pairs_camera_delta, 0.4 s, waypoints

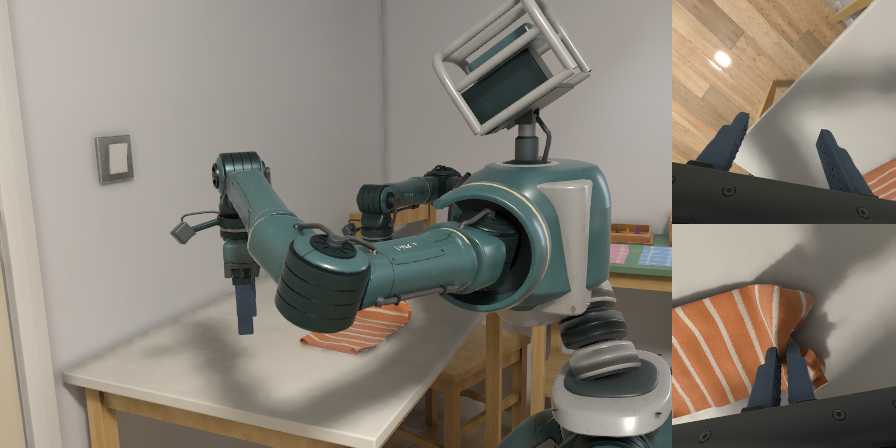R 95 152 1379, 7 97 23, 56 -23 80, 8. L -129 135 950, 3 98 18, -7 -17 98, 70. Base. Camera 1237, -4 -98 -19

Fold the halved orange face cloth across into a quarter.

R: position x=-16 y=-19 z=-28 rotation rx=+4.3 ry=+0.4 rz=-2.9 grip=-4 | L: position x=+0 y=+0 z=+0
